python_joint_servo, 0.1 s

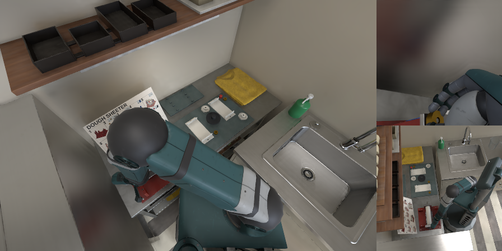R joints -73 45 125 -29 -19, 195 464 179, 21 -1 -98, 2 100 0, 16, tips 14 31 123, 24 59 125, 6 64 125. Torso joints 884. Base. Camera 8 174 971, 53 1 -85, 1 -100 0
arm.servo_j([-1.280, 0.792, 2.177, -0.501, -0.339])
arm.gripper.move(0.016)
arm.move_thumb(0.014, 0.031, 0.123)
arm.move_index(0.024, 0.059, 0.125)
arm.move_middle(0.006, 0.064, 0.125)
torso.move(0.884)
base.move(0.000, 0.000, 0.000)

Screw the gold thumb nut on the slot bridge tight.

arm.servo_j([-1.264, 0.792, 2.165, -0.470, -0.202])
arm.gripper.move(0.001)
arm.move_thumb(0.020, 0.064, 0.108)
arm.move_index(0.020, 0.045, 0.119)
arm.move_middle(0.006, 0.046, 0.116)
base.move(0.000, 0.000, -0.001)
